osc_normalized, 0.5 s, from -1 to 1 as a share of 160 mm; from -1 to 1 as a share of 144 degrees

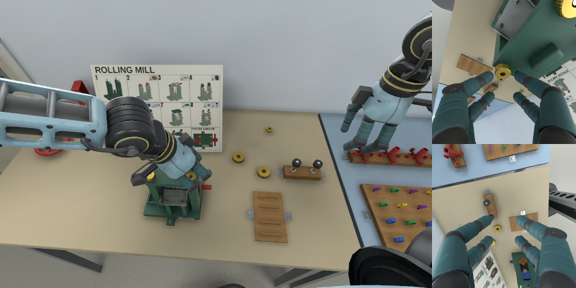R 331 -401 1129, 1 0 -100, -86 50 0, 36, tips 19 -26 131, 19 26 131, -19 26 131, -19 -26 131. L 391 -50 1061, 13 -41 -90, 96 27 2, 30, tips 18 23 131, 19 -23 131, -19 -23 131, -19 23 131. Base. Camera 126 -22 1486, 60 -17 -78, -28 -96 0

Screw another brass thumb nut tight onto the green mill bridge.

[0.001, 0.001, 0.000, 0.000, 0.000, 0.000, 0.36, 0.000, 0.000, 0.000, 0.000, 0.000, 0.000, 0.000, 0.000, 0.000, 0.000, 0.000, 0.000, 0.023, 0.021, -0.026, -0.001, -0.002, 0.131, 0.61, 0.000, -0.025, -0.005, 0.000, 0.022, 0.001, 0.000, 0.069, -0.003, 0.000, -0.063, 0.001, 0.000, 0.000, 0.000]
